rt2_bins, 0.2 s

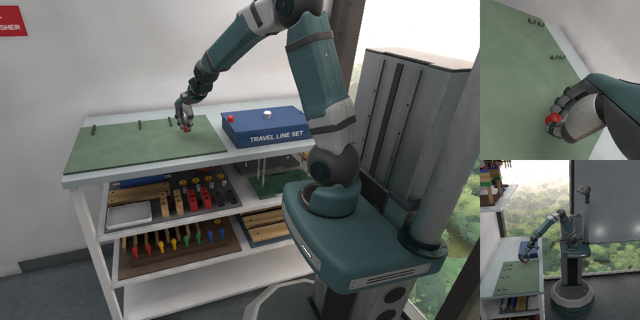R 356 -470 61, 0 0 -100, 51 -86 0, 14, tips 15 32 124, 24 60 125, 6 61 125. Base. Camera 404 506 460, -21 -85 -49, -97 24 1

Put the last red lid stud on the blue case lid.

0 111 127 150 128 128 121 254 128 128 128 128 128 128 128 128 128 128 128 128
